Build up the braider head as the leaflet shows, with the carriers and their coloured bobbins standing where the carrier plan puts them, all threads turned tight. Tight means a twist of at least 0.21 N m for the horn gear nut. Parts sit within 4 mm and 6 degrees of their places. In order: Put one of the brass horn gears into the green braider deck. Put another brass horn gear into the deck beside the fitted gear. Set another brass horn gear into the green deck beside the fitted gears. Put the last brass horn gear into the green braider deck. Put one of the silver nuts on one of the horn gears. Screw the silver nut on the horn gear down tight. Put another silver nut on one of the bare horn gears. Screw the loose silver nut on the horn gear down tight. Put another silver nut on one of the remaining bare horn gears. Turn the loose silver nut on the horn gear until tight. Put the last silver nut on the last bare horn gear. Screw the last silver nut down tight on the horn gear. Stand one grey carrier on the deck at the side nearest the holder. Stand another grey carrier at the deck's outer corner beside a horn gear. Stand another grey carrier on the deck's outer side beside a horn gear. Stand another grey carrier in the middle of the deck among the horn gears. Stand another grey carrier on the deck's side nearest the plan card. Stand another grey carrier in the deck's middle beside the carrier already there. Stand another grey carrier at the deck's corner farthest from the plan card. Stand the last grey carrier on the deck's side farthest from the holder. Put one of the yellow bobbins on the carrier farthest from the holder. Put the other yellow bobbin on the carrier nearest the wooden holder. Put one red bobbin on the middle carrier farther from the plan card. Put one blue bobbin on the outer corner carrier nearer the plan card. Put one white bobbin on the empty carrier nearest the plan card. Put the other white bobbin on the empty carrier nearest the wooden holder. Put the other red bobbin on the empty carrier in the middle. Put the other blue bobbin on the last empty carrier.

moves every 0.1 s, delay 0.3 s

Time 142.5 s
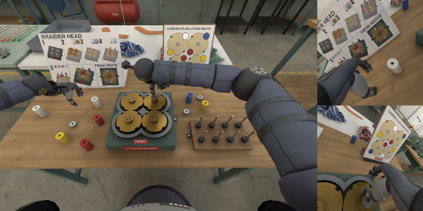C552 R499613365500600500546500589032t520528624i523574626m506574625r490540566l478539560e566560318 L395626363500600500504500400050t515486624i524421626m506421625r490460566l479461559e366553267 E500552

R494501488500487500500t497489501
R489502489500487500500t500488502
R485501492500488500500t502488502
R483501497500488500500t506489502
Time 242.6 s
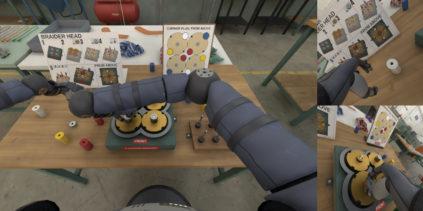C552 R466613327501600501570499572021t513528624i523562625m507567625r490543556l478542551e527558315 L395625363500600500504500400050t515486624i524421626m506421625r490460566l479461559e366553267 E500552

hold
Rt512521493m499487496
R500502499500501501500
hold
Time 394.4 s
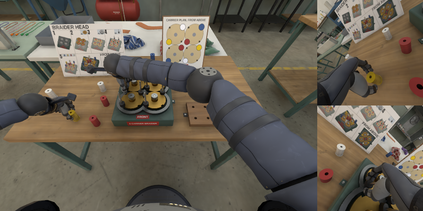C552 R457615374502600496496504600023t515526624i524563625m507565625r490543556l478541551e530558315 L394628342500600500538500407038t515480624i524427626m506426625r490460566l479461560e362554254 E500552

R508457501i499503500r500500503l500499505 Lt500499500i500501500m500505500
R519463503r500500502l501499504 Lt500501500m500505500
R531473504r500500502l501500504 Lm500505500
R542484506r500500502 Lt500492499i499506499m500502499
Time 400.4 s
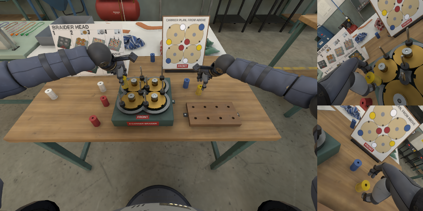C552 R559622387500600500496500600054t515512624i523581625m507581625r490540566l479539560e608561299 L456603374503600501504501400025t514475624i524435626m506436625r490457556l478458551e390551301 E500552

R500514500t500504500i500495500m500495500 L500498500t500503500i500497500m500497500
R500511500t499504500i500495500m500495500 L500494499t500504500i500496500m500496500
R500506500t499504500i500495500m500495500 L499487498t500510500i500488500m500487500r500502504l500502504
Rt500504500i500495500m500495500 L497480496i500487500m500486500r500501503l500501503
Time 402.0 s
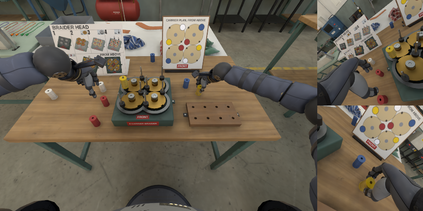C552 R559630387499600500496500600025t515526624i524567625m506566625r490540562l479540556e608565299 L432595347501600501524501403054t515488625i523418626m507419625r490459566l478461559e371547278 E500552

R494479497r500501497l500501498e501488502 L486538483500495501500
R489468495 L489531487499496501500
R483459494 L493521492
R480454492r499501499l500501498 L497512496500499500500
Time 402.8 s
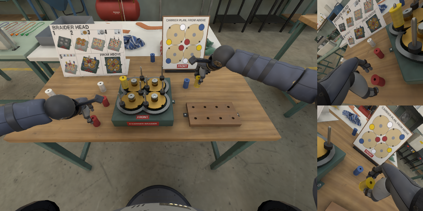C552 R550608383499600501496499600025t515526624i524566625m507565625r490541557l478541552e609557300 L422622335500600500537500407054t515488625i523418626m507419625r490460566l478461559e365556266 E500552

R473459490
R468468488
R461481485
R456491483
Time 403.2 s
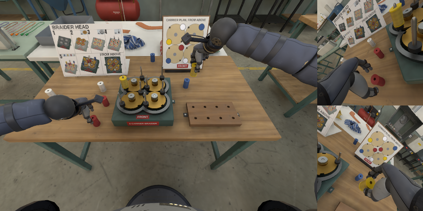C552 R540587379499600501496499600025t515526624i524566625m507565625r490542556l478542551e605546303 L422622335500600500537500407054t515488625i523418626m507419625r490460566l478461559e365556266 E500552

R452501482
R452506482e470496515
R459508485
R468508488
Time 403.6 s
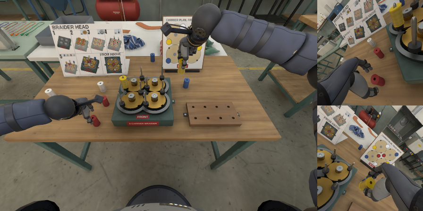C552 R522580372499600501496499600025t515526624i524566625m507565625r490542556l478542551e596542309 L422622335500600500537500407054t515488625i523418626m507419625r490460566l478461559e365556267 E500552

R480507492
R490505496
R497502498
hold
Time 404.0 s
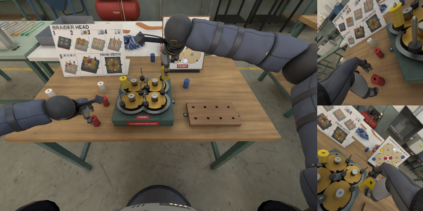C552 R506584366500600500496500600025t515526624i524566625m507565625r490542556l478542551e585542314 L422622335500600500537500407054t515488625i523418626m507419625r490460566l478461559e366556267 E500552

hold
hold
R500501501
R501503501500500501500
R501506501
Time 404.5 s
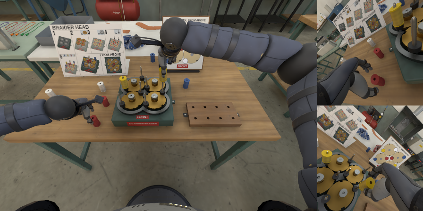C552 R504584366499600500496500600025t515526624i524566625m507565625r490542556l478542551e582542315 L422622335500600500537500407054t515488625i523418626m507419625r490460566l478461559e365556267 E500552

R501509501501500501500
R500512500501500501500
R500515500
R500520500
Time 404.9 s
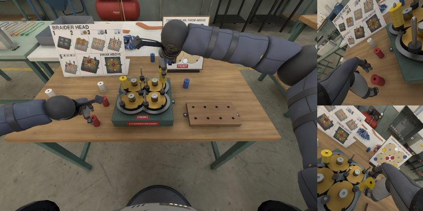C552 R504586366498600501496499600025t515526624i524566625m507565625r490542556l478542551e583543315 L422622335500600500537500407054t515488625i523418626m507419625r490460566l478461559e365556267 E500552

R500526500e501511500
R500527500e501510500
R500523500
R500516499
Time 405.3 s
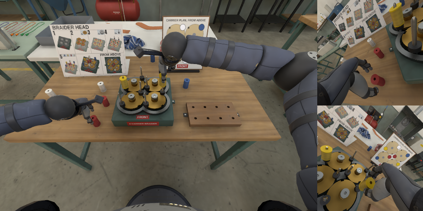C552 R504594366498600501496499600025t515526624i524566625m507565625r490542556l478542551e584548315 L422622335500600500537500407054t515488625i523418626m507419625r490460566l478461559e365556267 E500552

R500508500
hold
R501501500
hold
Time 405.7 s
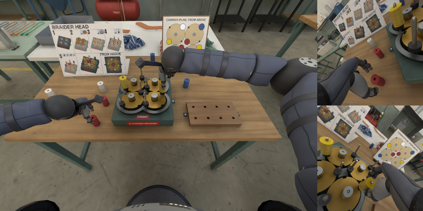C552 R504602366498600501496499600025t515526624i524566625m507565625r490542556l478542551e584551315 L422622335500600500537500407054t515488625i523418626m507419625r490460566l478461559e365556266 E500552

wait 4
R500501500
hold
hold
Rt501513497i499493498m500494498 L501503500t500495500i500505500m500505500
Rt500501500i500499500m500499500 L501506499
Rt500498500i500502500m500501500 L501511499m500505500
Rt500498500i500503500m500503500 L501515499t500496500i500506500m500505500
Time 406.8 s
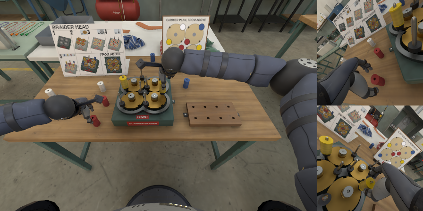C552 R504603366498600501496499600025t515526624i524566625m507565625r490542556l478542551e584552315 L422622335500600500537500407054t515488625i523418626m507419625r490460566l478461559e365556267 E500552

R500499500t500497500i500504500m500504500 L500515500t500496500i500506500m500505500
R500495500t500493500i500508500m500509500r500499502l500499501 L500511500t500496500i500506500m500505500
R501487500t500489500i500512500m500513500r500497503l501497503 L500505500t500496500i500507500m500505500
R505481499t500491500r500499506l501498505 Lt500495500i500507500m500505500
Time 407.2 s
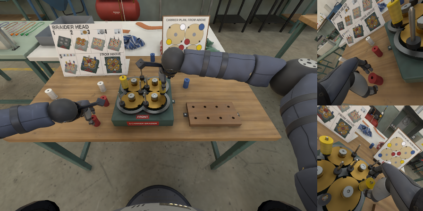C552 R504603366498600501496499600030t515523624i524568625m507567625r490542556l478542551e584552315 L422626334500600500537500407044t515483625i523424626m506425625r490460566l478461559e366557267 E500552

R514479499t500495500r500499504l500499503 Lt500495500i500507500m500505500
R525480500r500500503l500500502 Lt500495500m500505500
R537486500r500500502l500500502e530492486 Lt500500499i500501499m500505500
R544492501499500499500r500500502e535495482 Lt500494498i500505498m500502499
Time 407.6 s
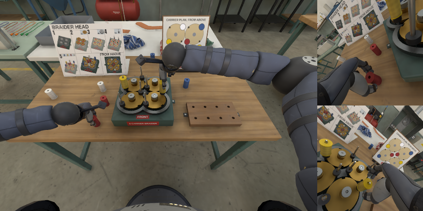C552 R505598366498600501496499600051t515514625i524580626m507579625r490540559l479539554e585550315 L422629334500600500537500407031t515478625i524432626m506431625r490460566l478461559e366558268 E500552

R543501507r500500502e529499483 Lt501483496i499510497m500505497r500500498l501500499
R536510516r500500502l501500502 Lt502478495i499511498m499506497r500500497l501500497e500502500
R527519526r500500502 Li498511497m499507497
R520526533r500500502 Lr500500497
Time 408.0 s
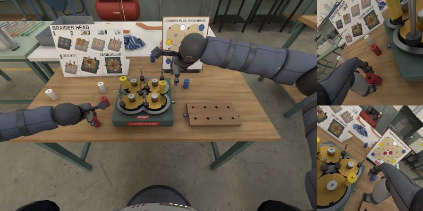C552 R520593366498600501496499600054t515512625i524581625m507581625r490540563l478539557e597548309 L422630334500600500537500407029t515478624i524434626m507435626r490460566l478461559e366559268 E500552

R516532537500500499500l500500501 Lr500500497l500500498
R514533539l500500501 Ll500500498
R513533540 L501496500r500500497l500499498
R512532538 L502490501
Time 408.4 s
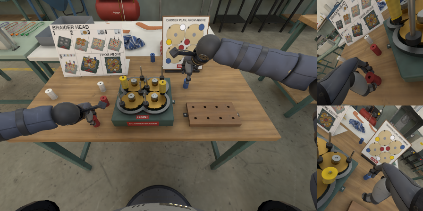C552 R533600377499600500496500600054t515512625i524581625m507581625r490540565l479539559e602550306 L422629334500600500537500407026t515475624i524435626m506435625r490460563l479460556e366558268 E500552

R510528531501500499500 L506481504500501500500r500499497l500499498
R507524524 L510472506500503500500
R504516515 L515463508500504500500
R502509507 L518458510500505500500r500499498l500499498e505485514
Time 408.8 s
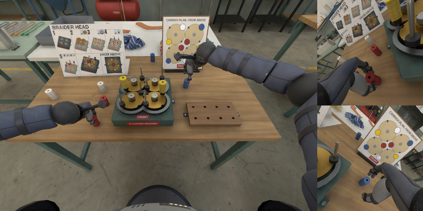C552 R540616395500600500496500600054t515512625i524581625m507581625r490540566l479539559e593559310 L423626334500600500537500407026t515475624i524435626m506435625r490460559l479460554e366557268 E500552

R500504502 L520456511500506500500
L520455512500505500500
L520456512499505500500i498512497r499498499
L521457512499506500500
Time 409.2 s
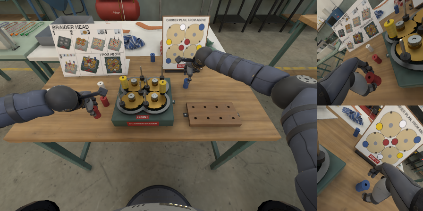C552 R541622401500600500496500600054t515512625i524581625m507581625r490540566l479539559e589562311 L429612338500600500532500405026t515475624i524435626m506435625r490459557l478459552e368553272 E500552

L522458513500506500500
L523462514500505500500
L528471516500505500500e519484525
L533481519500506499500e523486527
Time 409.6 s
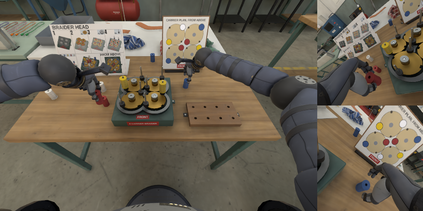C552 R541622401500600500496500600054t515512625i524581625m507581625r490540566l479539559e589562311 L438593343500600500523500403026t515475624i524435626m506435625r490457556l478458551e372547280 E500552

L538492523500506499500
L540501525501505500500
L542506525501505500500t503480495i498513496
L541507524500505500500t503477493i498514495m500509497
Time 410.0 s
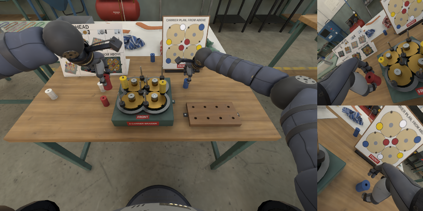C552 R541622401500600501496500600054t515512625i524581625m507581625r490540566l479539559e589562312 L450580350500600500515500401026t515475624i524435626m506435625r490457556l478458551e380541291 E500552

L534507519500504500500t504475492i497515494m500510496
L526507515501504500500t504474491i497516494e521501514
L516506510t504474492e513500508
L508504504t503477493i498515495m500509497
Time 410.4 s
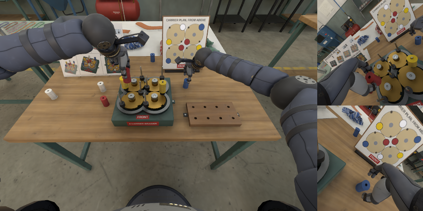C552 R541622401500600500496500600054t515512625i524581625m507581625r490540566l479539559e589562311 L468581361500600499507499400025t515475624i524435626m506435625r490457556l478458551e395541305 E500552

L503502501t503479494i498514496m500508497
Lt502482495i498512496m500506498
hold
hold
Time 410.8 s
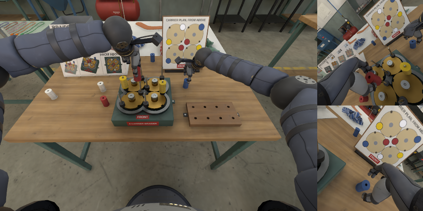C552 R541622401500600500496500600054t515512625i524581625m507581625r490540566l479539559e589562311 L476584366500600500504500400025t515475624i524435626m506435625r490457556l478458551e402541309 E500552

hold
L500500499
L501501499500500499500
L502502499
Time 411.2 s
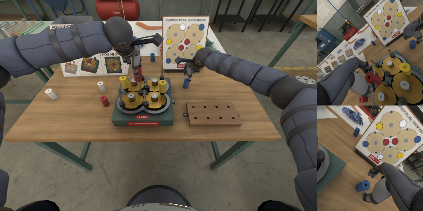C552 R541622401500600500496500600054t515512625i524581625m507581625r490540566l479539559e589562311 L476584366500600500504500400025t515475624i524435626m506435625r490457556l478458551e402541309 E500552

L502502498501500499500
L503502498
L502503499
L501505499
L500507499
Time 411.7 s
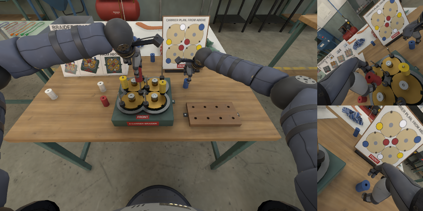C552 R541622401500600500496500600054t515512625i524581625m507581625r490540566l479539559e589562311 L477585366501600501504501400025t515475624i524435626m506435625r490457556l478458551e402542309 E500552

L499509500
L498510501
L497511501
L498516501
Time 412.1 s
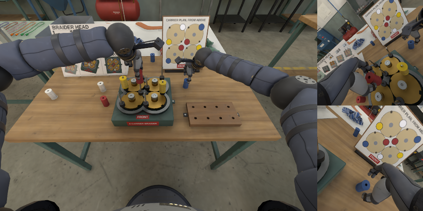C552 R541622401500600500496500600054t515512625i524581625m507581625r490540566l479539559e589562311 L478587365501600501504501400025t515475624i524435626m506435625r490457556l478458551e402543309 E500552

L498521500
L499524500
L500524500e500509500
L500517500
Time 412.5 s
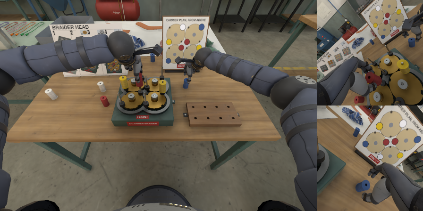C552 R541622401500600500496500600054t515512625i524581625m507581625r490540566l479539559e589562312 L477593366501600501504501400025t515475624i524435626m506435625r490457556l478458551e402546309 E500552

L500508500
hold
hold
hold
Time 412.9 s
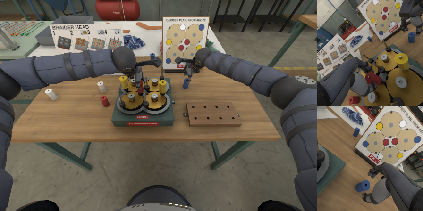C552 R541622401500600500496500600054t515512625i524581625m507581625r490540566l479539559e589562311 L477603366501600501504501400025t515475624i524435626m506435625r490457556l478458551e401551309 E500552

hold
R501502499t500505500i500495500m500495500 Lt501491498i498507498m500503499
R501506498499500500500 Lt501500500i500501500m500501500
R500512498i500495500m500495500 Lt500501500i500498500m500498500
R500515499t500504500i500495500m500495500e498505500 Lt500502500i500497500m500497500
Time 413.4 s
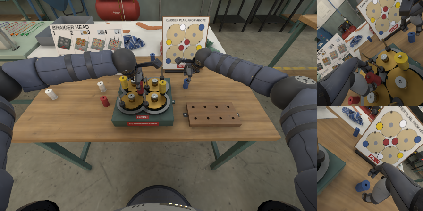C552 R541622401500600500496500600054t515512625i524581625m507581625r490540566l479539559e589562311 L477603366501600501504501400025t515475624i524435626m506435625r490457556l478458551e401551309 E500552

R500514500t500504500i500495500m500495500e498503500 L500498500t500503500i500496500m500496500
R500510500t500504500i500495500m500495500 L500493500t500507500i500490500m500491500r500501502l500501501
Rt500505500i500495500m500495500 L498485500t500511500i500486500m500487500r501504503l501503503
Rt500505500i500495500m500495500 L495478501t500508500i499489500r500501505l500501504
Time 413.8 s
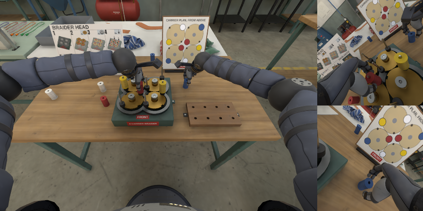C552 R541628400500600499496501600042t515518625i524574626m507574625r490540566l479539559e589564311 L477603366501600501504501400031t515478624i524432626m506433625r490457556l478458551e401551309 E500552

Rt500505500i500494500m500495500 L487475506t500504500r500501504l500501503
Rt500505500i500494500m500495500 L477477511r500500507l500499504
R499500500t500500499i500499500m500495500 L465484516l501501505e481492487
Rt501507498i499497499m500498499 L456491519e478494484
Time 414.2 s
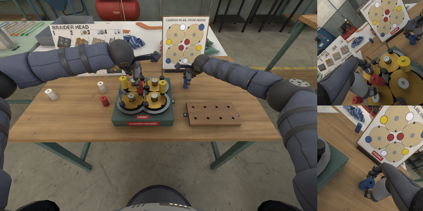C552 R541630400500600499496501600030t515523625i524569626m507568625r490540566l479539559e588565311 L475596366501600501504501400053t515488624i524419626m506420625r490459560l478460554e400548309 E500552

Rt502517496i499493498m499495498r500501498l500500498 L451496521
Rt502527493i498488497m499491496r500500497 L450499522
Rt502527492i498487496m499489496l501500497 L450501523
Ri498485495m500488495r500500497 L451502523
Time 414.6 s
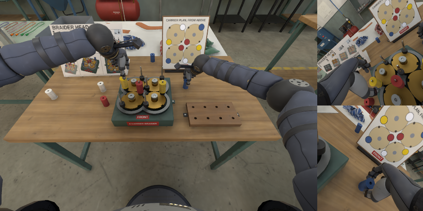C552 R541629401500600500496500600028t515523624i524566626m507566625r490540566l479539559e588565311 L459589374501600501504501400054t515488624i523419626m506419625r490460566l479461559e393545304 E500552

Rr500500497l501501497 L454506521500500501500
R500499500 L458514519e493505493
R500495500r500500497l500500498 L465526516e495508495
R498490500l500500498 L471536513500500500500e498513498
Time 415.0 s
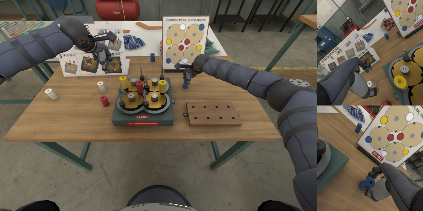C552 R541629400500600500496500600025t515526624i523567626m506565625r490540562l479539556e588565311 L437590384501600501504501400054t515488624i523419626m506419625r490460566l479461559e386547297 E500552

R495479499 L476544510e500516500
R492468498r500501497l500501498 L480546509
R489459497 L485542506
R486453497 L489534505
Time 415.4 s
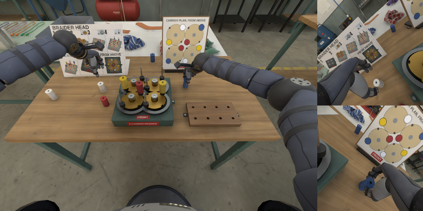C552 R541627400500600500496500600025t515526624i524566625m507565625r490540559l479540553e588564312 L422603391501600500503500400054t515488624i523419626m506419625r490460566l479461559e384551295 E500552

R485450497e495476504 L493522503
R484450497r499501499l500501499e494473504 L496512501
R484450497 L498505500
R483453496
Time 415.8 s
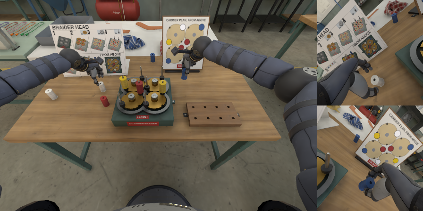C552 R535606399500600500496500600025t515526624i524566625m507565625r490541557l479541552e588554313 L416622394501600500503500400054t515488624i523419626m506419625r490460566l479461559e385560296 E500552

R477459496r500502499
R471470494
R464484493
R459497493e473493507
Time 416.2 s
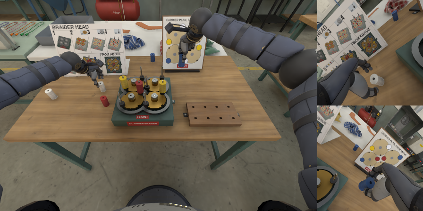C552 R528586398500600500496500600025t515526624i524566625m507565625r490542556l478542551e585545314 L415622394501600500503500400054t515488624i523419626m506419625r490460566l479461559e385560296 E500552

R461506493
R468508494
R480508496
R491505498 L501499500
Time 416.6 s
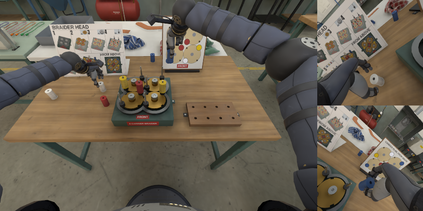C552 R512581395500600499496501600025t515526624i524566625m507565625r490543556l478542551e575541317 L415622394501600500503500400054t515488624i523419626m506419625r490460566l479461559e385560296 E500552

R498502499
hold
R500500500
hold
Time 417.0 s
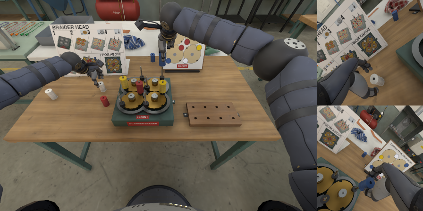C552 R504584394500600499496501600025t515526624i524566625m507565625r490543556l478542551e568542319 L415622394501600500503500400054t515488624i523419626m506419625r490460566l479461559e385560296 E500552

hold
R500501499
R501503499500500501500
R501505499
R501508499
R500512500
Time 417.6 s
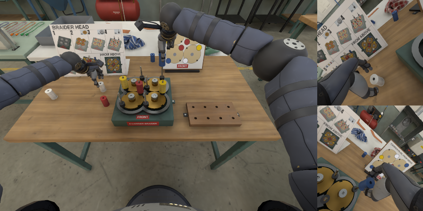C552 R504584394500600500496500600025t515526624i524566625m507565625r490543556l478542551e568542319 L415622394501600500503500400054t515488624i523419626m506419625r490460566l479461559e385560296 E500552

R500515500
R500521500
R500525500
R500527500e501511500
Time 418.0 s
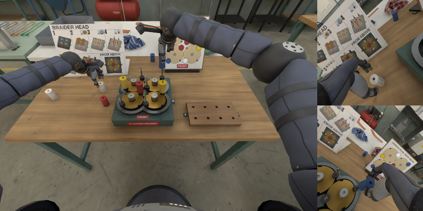C552 R504588393499600500496500600025t515526624i524566625m507565625r490543556l478542551e569544319 L415622394501600500503500400054t515488624i523419626m506419625r490460566l479461559e385560296 E500552

R500524500e500508500
R500516499
R500508499
hold
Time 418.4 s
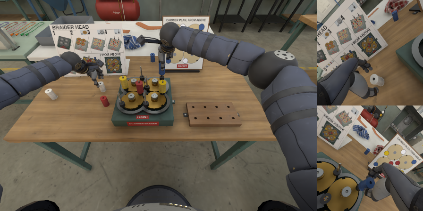C552 R504599393499600499496501600025t515526624i524566625m507565625r490543556l478542551e569549319 L415622394501600500503500400054t515488624i523419626m506419625r490460566l479461559e385560296 E500552

hold
hold
Rt502520494i499489497m499491497 L500503500500500501500t500496500i500504500m501504501
Rt501507499i500496499m500497499 L499507500t500495500i500505500
